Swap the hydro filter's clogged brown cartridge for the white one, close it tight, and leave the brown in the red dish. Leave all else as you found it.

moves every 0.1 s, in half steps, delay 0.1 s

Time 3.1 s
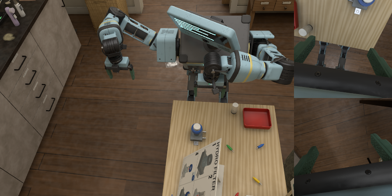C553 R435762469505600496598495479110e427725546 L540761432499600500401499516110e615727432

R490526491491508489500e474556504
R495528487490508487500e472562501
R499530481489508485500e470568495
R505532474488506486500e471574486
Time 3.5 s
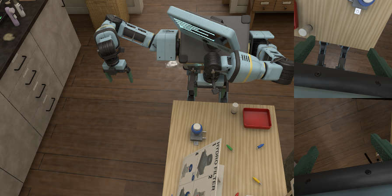C553 R433767468513598488595484474110e421737547 L540761432499600500401499516110e615727432

R510532468489504485500e472576475
R520530459489502483500e475576465
R530528451489500485500e478572451
R540524445492498486500e481568439
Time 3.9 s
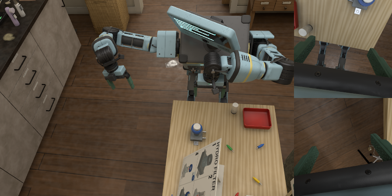C553 R435774461525595479591470473110e415754542 L540761432499600500401499516110e615727432

R547518442494498485500e486562428
R554516443498498486500e492550423 Le498498501
R559514448505498487500e497534424
R566510449511498489500e502522415
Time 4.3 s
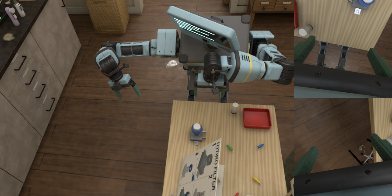C553 R445779449535590476588459475110e412767527 L540761432499600500401499516110e615727432

R570508454513498495500e509512410
R570504460514498498500e512502417
R570500465514498503500e516492418
R569496467514500507500e521480420
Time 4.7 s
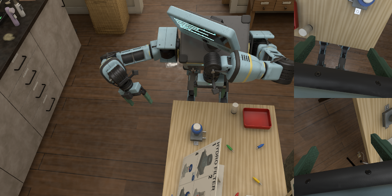C553 R460780439540591485586457472110e414770508 L540761432499600500401499516110e615727432

R566494471513500510500e526472422
R562492477512500513500e527462433
R555492482511502517500e530460436
R550488484508504519500e531454444
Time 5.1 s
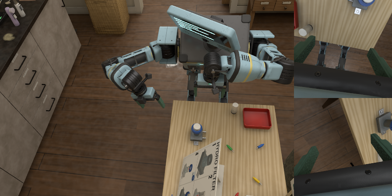C553 R475779433533594495589467469110e419764491 L540761432499600500401499516110e615727432

R544488486506504519500e532456450
R537488489504504520500e533456458 Le502502499
R531488492504504520500e531454466
R526490494503506518500e528458473
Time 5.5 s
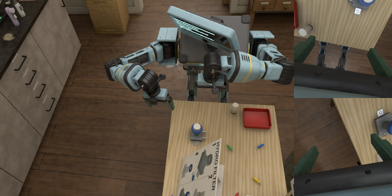C553 R485777430518598499592483465110e426755480 L540761432499600500401499516110e615727432

R521492494501506517500e526462479
R517492495500504515500e523468482
R512494497501504513500e520474485
R507494497499504509500e514478492
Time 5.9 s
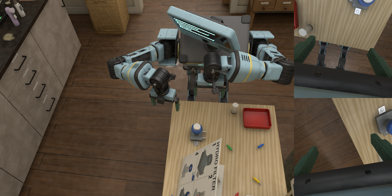C553 R489775428505600500592496461110e432746475 L540761432499600500401499516110e615727432

R506496498500502504500
hold
hold
hold
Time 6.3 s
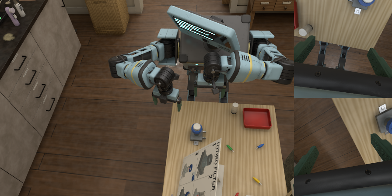C553 R491774428500600500591500459110e434743474 L540761432499600500401499516110e615727432

R521504487500508500500 L522508495500512500460
R545510473498516501500 L548516491500528500460
R569514457501524502500 L571522484500540500460
R580516448500528500500 L584524483501546497466
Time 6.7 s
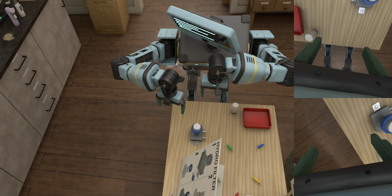C553 R497775424500600500588500452110e437743470 L547763431499600500405499530079e620729430

R586518445500530500500e572490444 L587528481501550497500
R585520448500532500466e578488448 L584526483500550500500
R579524450498532501500 L570522486500540500500e566528503
R571532456497530499500 L550516490502528499500e551510509
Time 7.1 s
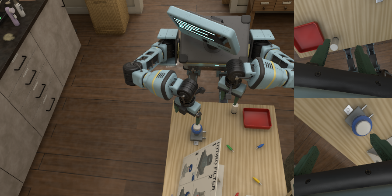C553 R515780412499600501574501432101e453741458 L566769427499600500421500562052e637738428

R546544470497530499500 L526508496501516497500e527498508
R522554485499530498500
R506552493499526498500
R501546497500520500500
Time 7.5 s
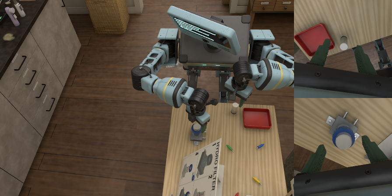C553 R524790407500600500557500418076e463743452 L571770426500600500428500570052e644739430

R500528500
hold
hold
hold
hold
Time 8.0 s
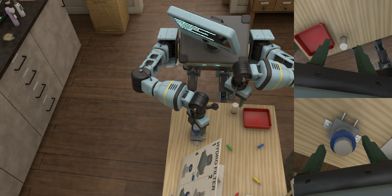C553 R524795407499600500551500414076e462746451 L570770426500600500428500569052e644739430

R500512500500500500486
R499522498
R499518498
R499506498499500498474
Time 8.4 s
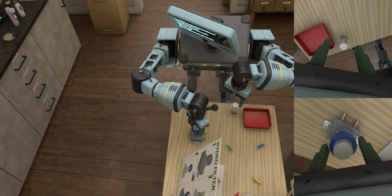C553 R524797407499600500551501414062e462748451 L570770426500600500428500569052e644739430

L500500500
hold
hold
R500500500498494501500
R500500500498466501500
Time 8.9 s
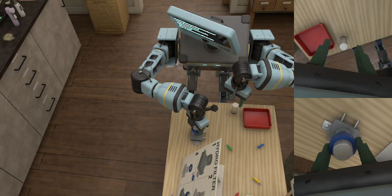C553 R524798407500600500551500414051e462748451 L570770426500600500428500569052e643739430

R500500500500432500500e498502501
R500500500500406500500
R500500500500390500500
R500500500500384500500
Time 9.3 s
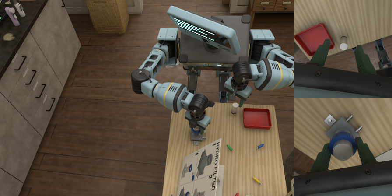C553 R524798407500600500583500444051e462749451 L570770426500600500428500569052e643739430

R500500500500384500500e501506497
R498500501501386502500
R498500501500386500500
R498500501500384500500e499510498
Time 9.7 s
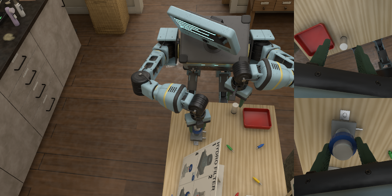C553 R524798407500600500596500528051e462752450 L571770426500600500428500569052e644739430

R498500501499384503500
R498500501499384503500
R497500499499386503500e498506501
R496500500499386503500
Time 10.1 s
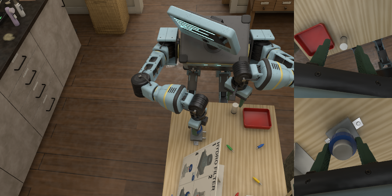C553 R525798407500600500540500591051e462754450 L570770426500600500428500569052e643739430

R496500500499384503500
R496500500498384501500e501504497
R497500497498384501500
R497500497498386501500
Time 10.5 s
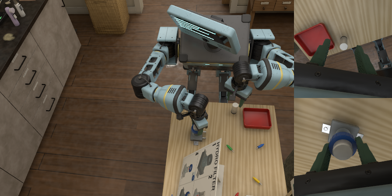C553 R525798407500600500456500590051e462756449 L571770426500600500428500569052e644739430

R497500497498386501500e498502501
R497500497498384501500
R497500497498384501500
R497500497498386501500
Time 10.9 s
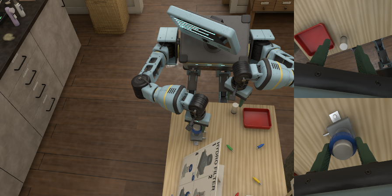C553 R524797407500600501403500524051e462757449 L570770426500600500428500569052e643739430

R498500496498390501500e498502501
R498500496498414501500
R498500496498446501510
R498500496498474501500
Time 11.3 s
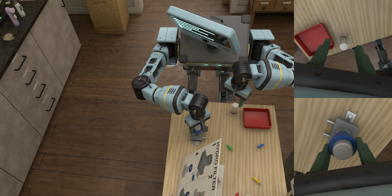C553 R524797407500600500414500449051e462758449 L570770426500600500428500569052e643739430

hold
R500500500500498500500
R500500500500506500500
R500500500500534500500
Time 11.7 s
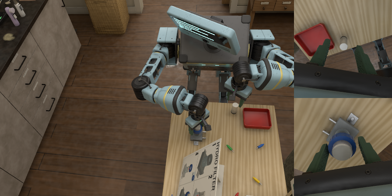C553 R524797407499600500421500439061e462758449 L570770426500600500428500569052e643739430

R500500500499566498500e500494500
R500500500499592498500
R500500500500608500500
R500500500500614500500e499488503
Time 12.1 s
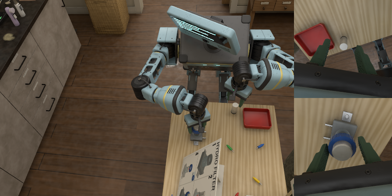C553 R524797407500600500402500479061e462758449 L570770426500600500428500569052e643739430

R500500500500616500500
R500498500500616500500
R501502502500616500500
R500500500499616498500e500490500
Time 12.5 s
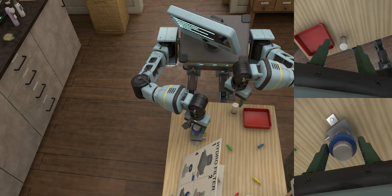C553 R524797407500600500421500561061e462756449 L570770426500600500428500569052e644739430

R500500500499614498500
R500498500500614500500
R500498500500616500500e503488501
R500500500500616500500
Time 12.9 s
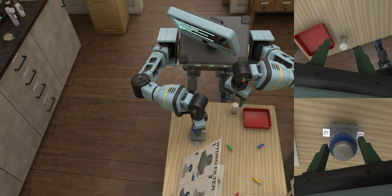C553 R524797407500600500496500600061e462755450 L570770426500600500428500569052e643740430

R500500500499614498500
R500502500499614498500e497490503
R500500500500616500500
R500498500500616500500
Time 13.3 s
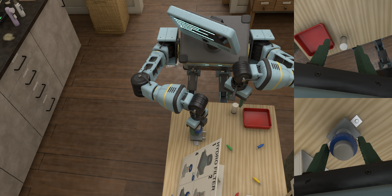C553 R524798407500600499574501568061e462753450 L570770426500600500428500569052e644739430

R500500500501616497500e501488502 Le500502500
R500500500499616498500
R500500500500614500500
R502500499500614500500e502486504
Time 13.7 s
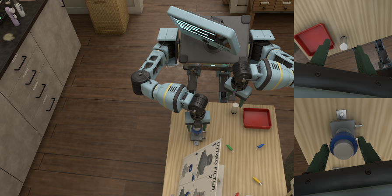C553 R524797407500600500599500486061e462750451 L570770426501600500428500569052e644739430

R500500500499610498500
R501500502499586498500
R500500500500556500500
R500500500500528500500
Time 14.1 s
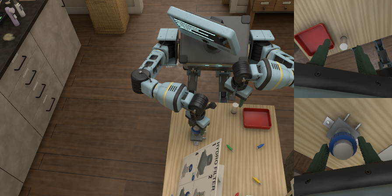C553 R524797407500600500561500421061e462748451 L570770426500600500428500569052e643739430

hold
R500500500
hold
R500500500500500500475
hold
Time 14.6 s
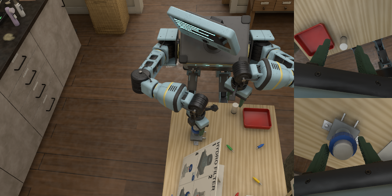C553 R524797407500600500551500414061e462748451 L570770426500600500428500569052e643739430

hold
hold
R500500500500494500500
R500500500500466500500
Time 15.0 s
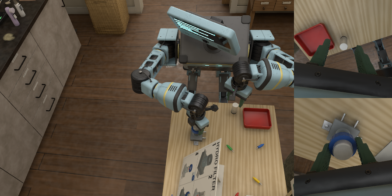C553 R524797407500600500551500414051e462748451 L570770426500600500428500569052e643739430

R500500500500432500500e500500500
R500500500500406500500
R500500500501392502500
R500500500501386502500
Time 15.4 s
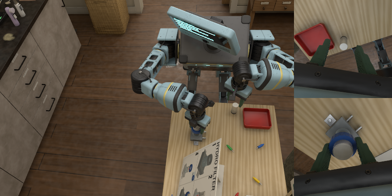C553 R524797407500600500583500445051e462749451 L570770426500600500428500569052e643739430

R500500500500386500500e501508497
R498500501501386502500
R498500501499384503500
R498500501499384503500e501510497
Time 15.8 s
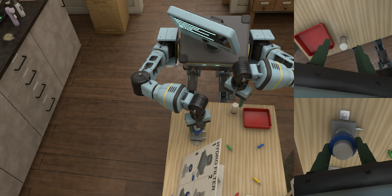C553 R524797407500600500596500527051e462752450 L570770426500600500428500569052e644739430

R498500501499384503500
R497500499499384503500e500502500
R497500499499384503500
R497500499499386503500
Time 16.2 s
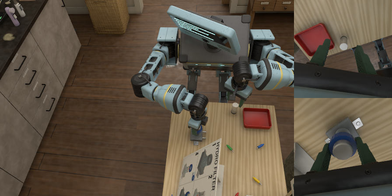C553 R525797407500600500540500591051e462754450 L571770426500600500428500569052e644739430

R497500499498386501500e501508497
R497500499498384501500
R497500499498384501500e496502502
R497500497498384501500
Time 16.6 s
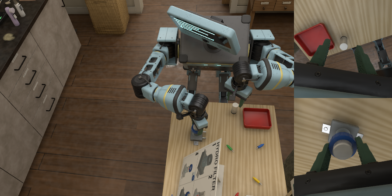C553 R525797407500600501456500590051e462756449 L571770426500600500428500569052e644739430

R497500497498384501500
R497500497498386501500e496504502
R497500497498386501500
R497500497498384501500
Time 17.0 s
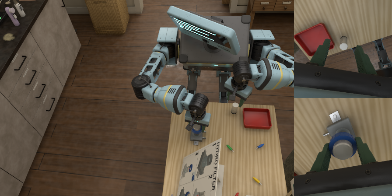C553 R524797407500600500403500524051e462757449 L570770426500600500428500569052e643739430

R498500496500390500500
R498500496500416500500e500502500
R499500498498444501510
R499500498497472499500
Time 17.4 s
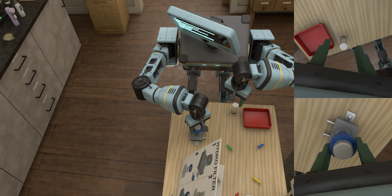C553 R524797407499600500414500449051e463758449 L570770426500600500428500569052e643739430

R499500498499492498500
hold
R500500500500506500500
R500500500500534500500
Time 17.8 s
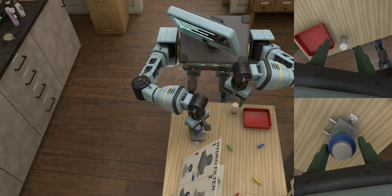C553 R524797407500600500421500439061e462759449 L570770426500600500428500569052e643739430

R500500500500566500500e502494499
R500500500500592500500
R500498500500608500500e497490503
R500500500500614500500
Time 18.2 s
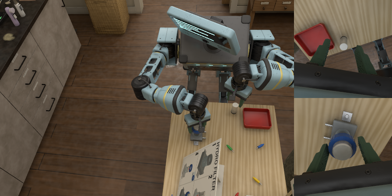C553 R524797407500600500402500479061e462758449 L570770426500600500428500569052e643739430

R500500500500616500500
R500502500499616498500e500494500
R500500500499616498500
R500498500500616500500
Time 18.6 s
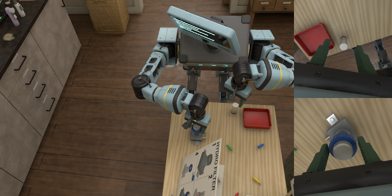C553 R524797407500600500421500561061e462756449 L570770426500600500428500569052e643739430

R500498500500614500500e503486501
R500500500500614500500
R500500500499616498500
R500502500499616498500e497490503
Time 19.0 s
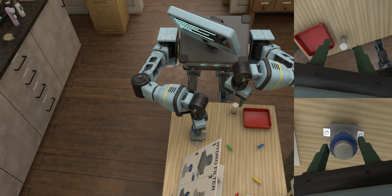C553 R524797407499600500496500600061e462754450 L570770426500600500428500569052e643739430

R500500500499614498500
R501498502500614500500
R501502502502616499500e499490503
R500500500501616497500
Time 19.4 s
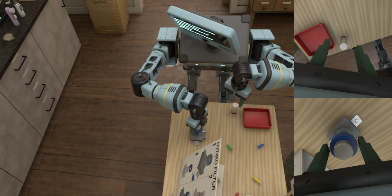C553 R524797407499600499574501568061e462753450 L570770426500600500428500569052e644739430

R499498498499616498500
R500500500500614500500
R500502500500614500500e502486504
R500500500500616500500
